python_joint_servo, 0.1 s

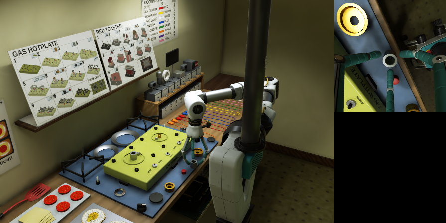R joints 115 86 -118 130 -93 85 99, 325 -324 49, 0 0 -100, -57 82 0, 44, tips 0 -28 199, 25 14 199, -24 14 200. Torso joints 342. Base. Camera -216 776 914, 48 -76 -44, -85 -53 -1
arm.servo_j([2.012, 1.502, -2.067, 2.262, -1.622, 1.483, 1.722])
arm.gripper.move(0.044)
arm.move_thumb(0.000, -0.028, 0.199)
arm.move_index(0.025, 0.014, 0.199)
arm.move_middle(-0.024, 0.014, 0.200)
torso.move(0.342)
base.move(0.000, 0.000, 0.000)

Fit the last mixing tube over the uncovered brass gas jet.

arm.servo_j([1.996, 1.501, -2.075, 2.261, -1.638, 1.463, 1.724])
arm.move_thumb(0.000, -0.029, 0.199)
